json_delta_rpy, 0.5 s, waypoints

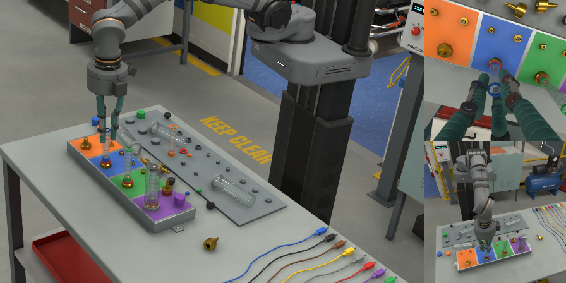R 681 94 130, 0 0 -100, -93 37 0, 19. Base. Camera 1232 1496 990, -46 -74 -50, -87 48 9

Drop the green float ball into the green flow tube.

{"arm": {"position": {"x": 0.3, "y": 0.3, "z": 3.2}, "rotation": {"roll": -0.1, "pitch": 0.0, "yaw": 0.0}, "grip": 0.23}, "base": {"forward": 0.0, "left": 0.1, "turn_left": 0.0}}
